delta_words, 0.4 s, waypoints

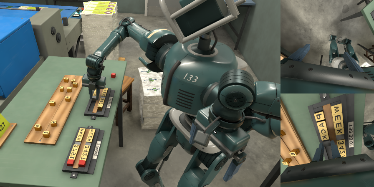R -214 718 876, -9 100 1, 99 9 -7, 23. L 189 446 323, 0 100 0, -50 0 87, 110. Base. Camera 1639, 2 62 79, 100 -4 0

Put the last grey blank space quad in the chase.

R left 3 down 9 away 3 tipnear 1 tipright 6 close 9 L right 0 B500500500
